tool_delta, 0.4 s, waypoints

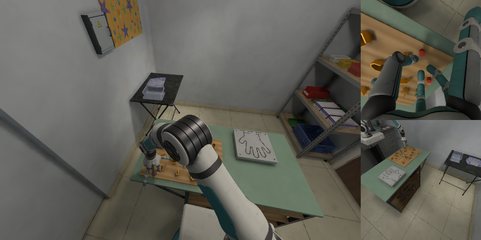R -167 820 396, 0 100 0, -78 0 63, 28, tips 0 -22 146, 109 -35 132, 13 18 147, -13 18 147, -109 -35 132. Base. Head 11 44. Camera 1713, 0 70 72, 100 0 0

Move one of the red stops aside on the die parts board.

R508494538500500500500t500500500i504499496m501500500r500500500l496499496 B500500500
